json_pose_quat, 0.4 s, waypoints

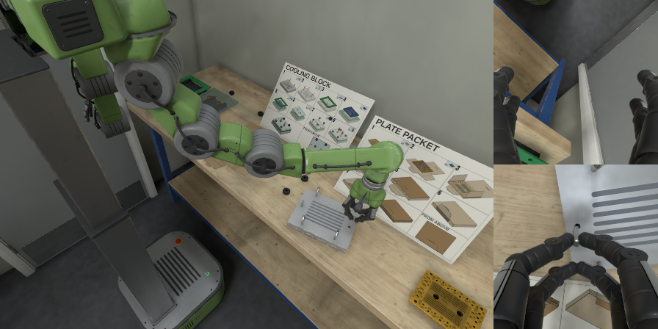R 458 -588 82, 0 0 -100, -16 99 0, 2, tips 18 -8 147, 18 10 147, -18 6 146, -18 -4 146. L 133 488 65, 0 0 -100, -70 71 0, 126, tips 18 74 147, 18 -74 147, -18 -74 147, -18 74 147. Base. Camera -157 -712 832, 49 50 -71, 71 -70 0
{"right": {"position": [0.458, -0.588, 0.082], "rotation": [0.001, 0.080, -0.997, -0.002], "gripper": 0.002, "thumb": [0.018, -0.008, 0.147], "index": [0.018, 0.010, 0.147], "middle": [-0.018, 0.006, 0.146], "ring": [-0.018, -0.004, 0.146]}, "left": {"position": [0.133, 0.488, 0.065], "rotation": [0.002, 0.381, -0.925, 0.000], "gripper": 0.126, "thumb": [0.018, 0.074, 0.147], "index": [0.018, -0.074, 0.147], "middle": [-0.018, -0.074, 0.147], "ring": [-0.018, 0.074, 0.147]}, "base": [0.000, 0.000, 0.000]}

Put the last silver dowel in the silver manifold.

{"right": {"position": [0.459, -0.585, 0.079], "rotation": [0.000, 0.083, -0.997, 0.000], "gripper": 0.000, "thumb": [0.018, 0.003, 0.141], "index": [0.018, -0.007, 0.139], "middle": [-0.018, -0.007, 0.139], "ring": [-0.018, 0.010, 0.138]}, "left": {"position": [0.133, 0.489, 0.065], "rotation": [0.003, 0.383, -0.924, 0.001]}, "base": [-0.001, 0.001, 0.000]}
